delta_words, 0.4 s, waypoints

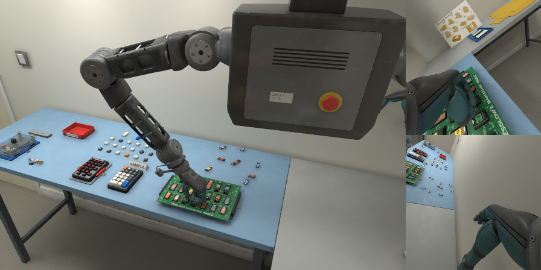R 694 496 941, 1 100 1, -60 0 80, 96, tips 15 -12 123, 21 106 124, 4 106 125, -13 107 122. L -20 779 796, 0 100 0, -93 0 37, 0, tips 18 -41 104, 19 -53 105, 6 -43 69, -10 -40 61. Base. Camera 803, 1 52 85, 100 -1 0

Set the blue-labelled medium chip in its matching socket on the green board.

R left 1 L right 44 up 23 away 42 tipaway 0 open 13t500514503i498487503m500500505r500500505 B500500500
